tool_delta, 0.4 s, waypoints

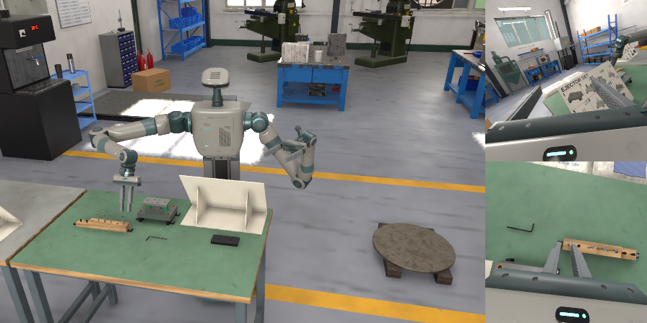R -581 1038 1605, -7 91 -40, -98 0 19, 26. L 163 818 1732, -72 7 -69, -68 13 72, 128. Base. Camera 2002, 0 44 90, 100 1 0

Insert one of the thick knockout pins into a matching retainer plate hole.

R518513512491501519500 L500500500500500500500 B500500500
